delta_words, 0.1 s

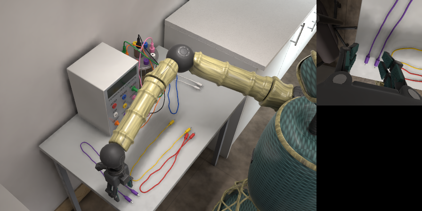R -126 1227 604, 6 100 -4, 61 0 79, 66. Base. Camera 1283, 1 76 65, 100 -2 0

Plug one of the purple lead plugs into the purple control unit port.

R up 1 tipnear 1 tipright 1 B500500500
